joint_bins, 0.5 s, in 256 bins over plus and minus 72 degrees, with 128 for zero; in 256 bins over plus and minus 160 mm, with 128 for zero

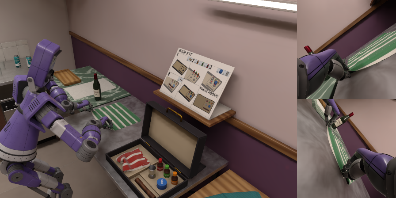R joints 62 61 -68 131 -5 -42 42, 476 -114 21, 57 0 -82, 58 71 40, 0, tips 12 40 124, 24 47 125, 3 51 126, -12 47 122. L joints 101 59 -121 133 -26 -80 112, 475 178 21, 58 0 -82, -82 0 -58, 0, tips 16 -40 125, 20 -51 126, 4 -48 126, -12 -47 121. Torso joints 411. Base. Camera -170 -1491 1077, 51 71 -48, 81 -59 0

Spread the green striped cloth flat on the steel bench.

127 128 128 129 127 128 128 6 127 103 135 130 149 134 127 146 131 127 144 129 128 128 128 128 128 128 128 6 126 154 136 130 106 133 127 108 132 127 113 129 128 128 128 128
